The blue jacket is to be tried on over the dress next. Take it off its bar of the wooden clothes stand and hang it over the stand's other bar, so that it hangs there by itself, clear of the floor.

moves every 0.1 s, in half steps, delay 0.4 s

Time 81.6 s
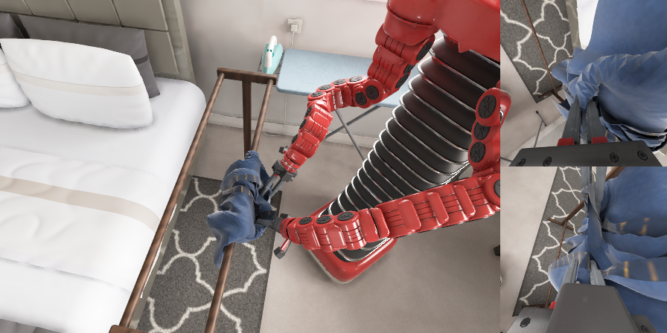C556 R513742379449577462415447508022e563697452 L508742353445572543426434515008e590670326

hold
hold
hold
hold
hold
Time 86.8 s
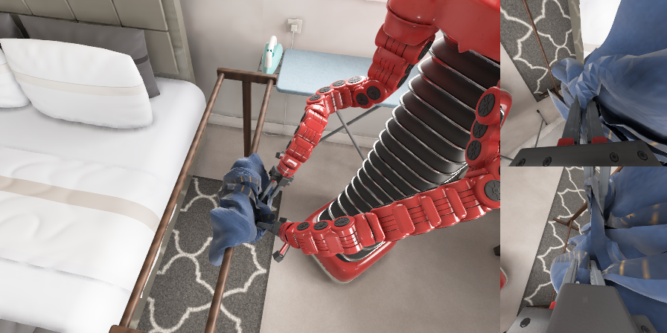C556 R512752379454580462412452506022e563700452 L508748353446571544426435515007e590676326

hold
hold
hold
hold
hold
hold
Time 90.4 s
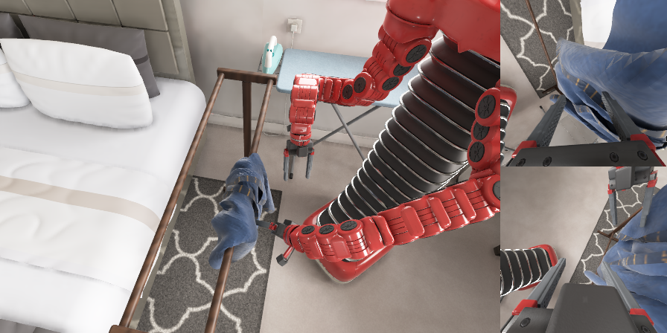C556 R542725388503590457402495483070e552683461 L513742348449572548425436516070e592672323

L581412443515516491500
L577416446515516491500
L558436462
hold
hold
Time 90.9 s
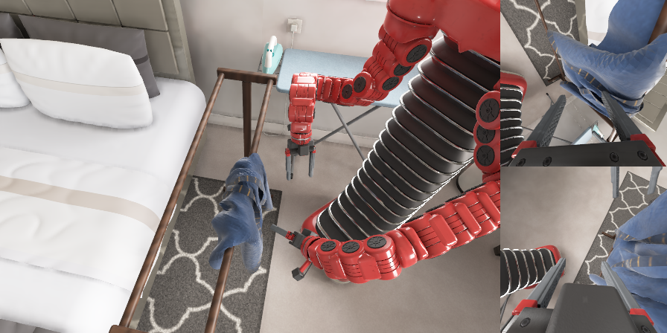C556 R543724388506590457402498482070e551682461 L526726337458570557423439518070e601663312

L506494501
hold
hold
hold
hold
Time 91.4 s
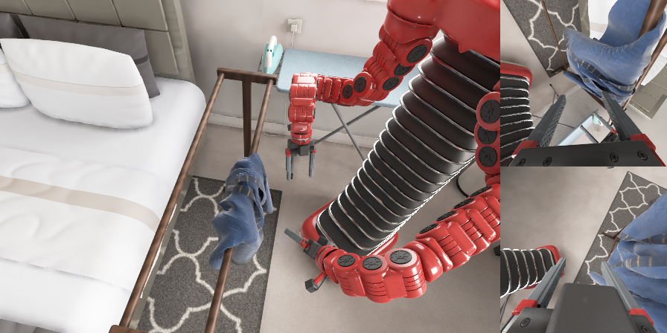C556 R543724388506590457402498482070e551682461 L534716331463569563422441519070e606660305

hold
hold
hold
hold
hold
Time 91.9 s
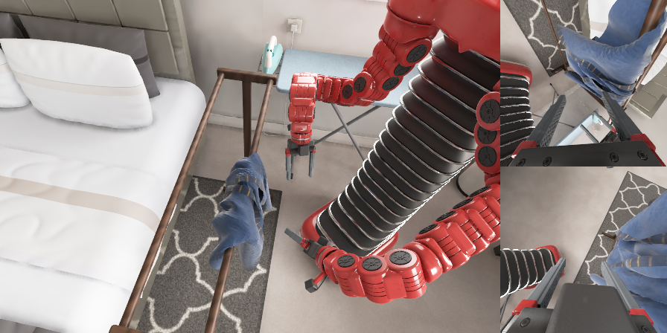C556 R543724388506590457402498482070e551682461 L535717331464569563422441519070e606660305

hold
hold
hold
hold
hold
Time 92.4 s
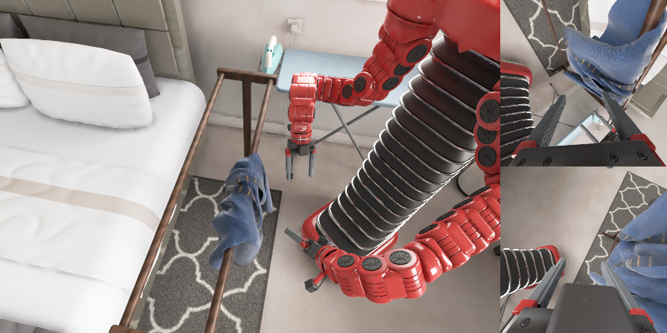C556 R543724388506590457402498482070e551682461 L535717331464569563422441519070e606660305

hold
hold
hold
hold
hold
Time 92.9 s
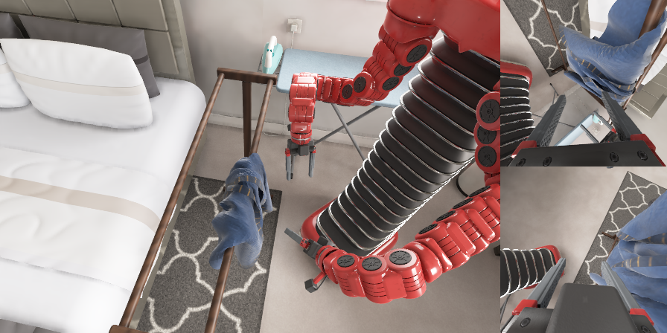C556 R543724388506590457402498482070e551682461 L535717331464569563422441519070e606660305

hold
hold
hold
hold
hold
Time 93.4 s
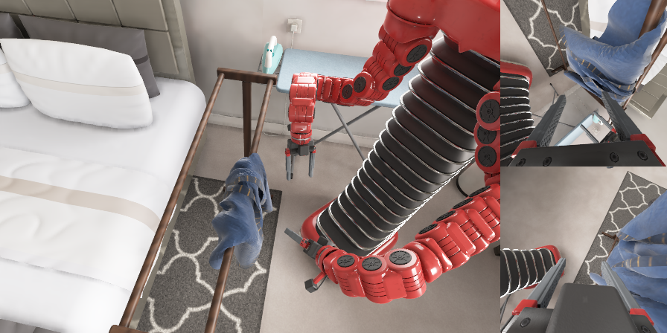C556 R543724388506590457402498482070e551682461 L535717331464569563422441519070e606660305

hold
hold
hold
hold
hold
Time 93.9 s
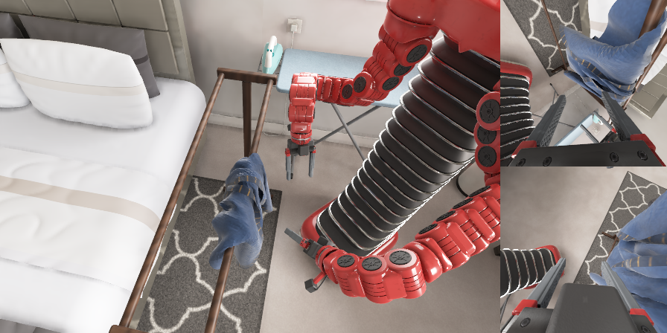C556 R543724388506590457402498482070e551682461 L535717331464569563422441519070e606660305

done
